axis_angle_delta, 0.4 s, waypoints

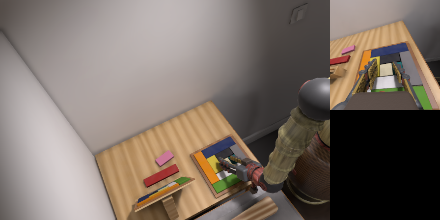R 469 -107 51, 23 -75 -62, -97 -11 -22, 50. Base. Camera 760 414 1239, -8 -61 -79, -94 31 -14

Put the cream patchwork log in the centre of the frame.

position: 0.7 -0.2 3.6; rotation: 0.84 -0.42 0.36 1.7; gripper: 9.0
base: 0.0 0.0 0.0
